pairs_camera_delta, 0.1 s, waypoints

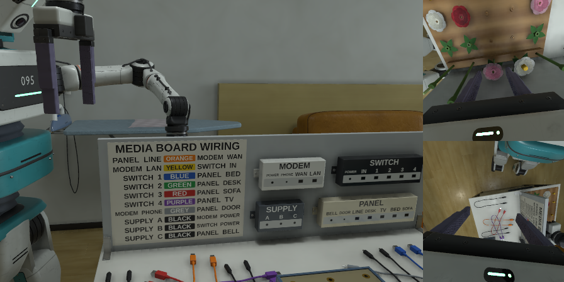R -269 -75 667, -2 97 23, 13 -23 97, 128. L -100 157 1037, 1 100 8, 98 -3 17, 67. Base. Camera 538, 2 -97 -23

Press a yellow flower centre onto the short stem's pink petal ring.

R: position x=+0 y=+0 z=+0 | L: position x=+0 y=-8 z=+9 rotation rx=+0.1 ry=+0.6 rz=+0.3 | base forward=+0 left=+0 turn_left=+0.0
